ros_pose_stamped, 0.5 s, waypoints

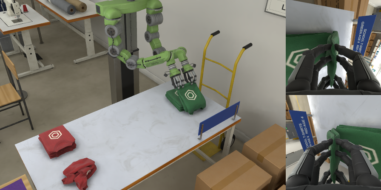R 609 40 166, 66 -6 -75, -75 7 -66, 2, tips 19 -7 147, 18 11 146, -18 9 146, -18 -9 147. L 621 160 167, 66 -5 -75, 75 -7 66, 2, tips 18 7 145, 18 -11 144, -18 -9 146, -18 9 148. Base. Camera 1882 -1228 1322, -67 48 -57, 59 81 -1
right_pose: {position: {x: 0.6085, y: 0.0399, z: 0.1663}, orientation: {x: -0.632, y: 0.690, z: -0.260, w: 0.239}}
right_gripper: {position: 0.0015}
right_thumb: {thumb_x: 0.0185, thumb_y: -0.0070, thumb_z: 0.1470}
right_index: {index_x: 0.0184, index_y: 0.0105, index_z: 0.1465}
right_middle: {middle_x: -0.0184, middle_y: 0.0094, middle_z: 0.1458}
right_ring: {ring_x: -0.0184, ring_y: -0.0090, ring_z: 0.1472}
left_pose: {position: {x: 0.6211, y: 0.1601, z: 0.1675}, orientation: {x: 0.690, y: 0.633, z: 0.240, w: 0.258}}
left_gripper: {position: 0.0023}
left_thumb: {thumb_x: 0.0184, thumb_y: 0.0072, thumb_z: 0.1453}
left_index: {index_x: 0.0184, index_y: -0.0111, index_z: 0.1443}
left_middle: {middle_x: -0.0184, middle_y: -0.0089, middle_z: 0.1456}
left_ring: {ring_x: -0.0184, ring_y: 0.0094, ring_z: 0.1478}
base: {forward: 0.0000, left: 0.0000, turn_left: 0.000}

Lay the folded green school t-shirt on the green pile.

right_pose: {position: {x: 0.5408, y: 0.0466, z: 0.1099}, orientation: {x: -0.635, y: 0.693, z: -0.251, w: 0.230}}
right_gripper: {position: 0.0000}
right_thumb: {thumb_x: 0.0185, thumb_y: 0.0259, thumb_z: 0.1248}
right_index: {index_x: 0.0184, index_y: -0.0338, index_z: 0.1143}
right_middle: {middle_x: -0.0184, middle_y: -0.0340, middle_z: 0.1143}
right_ring: {ring_x: -0.0184, ring_y: 0.0334, ring_z: 0.1136}
left_pose: {position: {x: 0.5522, y: 0.1673, z: 0.1107}, orientation: {x: 0.692, y: 0.637, z: 0.230, w: 0.251}}
left_gripper: {position: 0.0000}
left_thumb: {thumb_x: 0.0183, thumb_y: -0.0208, thumb_z: 0.1267}
left_index: {index_x: 0.0184, index_y: 0.0285, index_z: 0.1176}
left_middle: {middle_x: -0.0184, middle_y: 0.0339, middle_z: 0.1141}
left_ring: {ring_x: -0.0184, ring_y: -0.0355, ring_z: 0.1135}
